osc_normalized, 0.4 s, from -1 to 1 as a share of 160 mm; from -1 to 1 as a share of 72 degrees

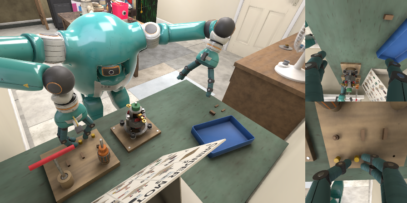R 435 -249 42, 0 0 -100, 11 -99 -1, 21, tips 0 -19 145, 12 19 147, -12 17 146. L 469 222 132, 6 -42 -90, 99 11 1, 126, tips 0 75 145, 12 -74 147, -12 -74 147. Base. Camera 854 -263 526, -62 45 -65, 54 84 7

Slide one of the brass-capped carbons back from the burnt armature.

[-0.002, 0.020, 0.135, 0.000, 0.000, 0.028, 0.66, 0.000, 0.000, 0.000, 0.000, 0.000, 0.000, 0.000, 0.005, 0.006, 0.000, 0.000, 0.000, 0.000, 0.000, 0.000, -1.00, 0.000, 0.000, 0.000, 0.000, 0.000, 0.000, 0.000, 0.000, 0.000, 0.000, 0.000, 0.000]
